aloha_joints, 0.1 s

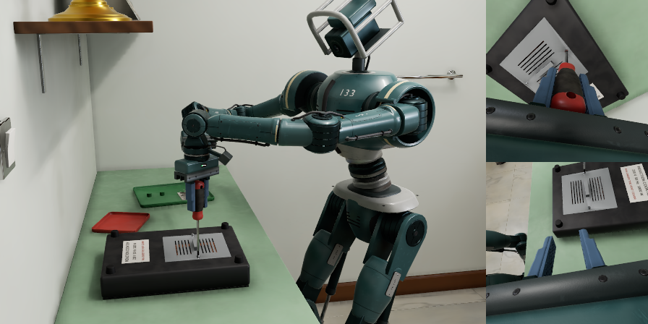R joints 33 65 -29 109 -72 67 -48, 446 -218 230, 20 74 -64, 97 -25 2, 36. L joints 87 6 -81 46 -99 94 147, 606 64 209, 2 -1 -100, 96 29 1, 31. Torso joints 414. Base. Camera 1179 1267 659, -49 -83 -25, -86 51 -1
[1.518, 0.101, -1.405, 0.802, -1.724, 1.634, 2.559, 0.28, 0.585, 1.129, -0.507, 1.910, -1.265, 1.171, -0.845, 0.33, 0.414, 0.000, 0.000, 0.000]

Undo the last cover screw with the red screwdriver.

[1.527, 0.094, -1.408, 0.792, -1.726, 1.646, 2.565, 0.00, 0.604, 1.109, -0.528, 1.904, -1.302, 1.169, -0.813, 0.33, 0.414, 0.000, 0.000, 0.000]
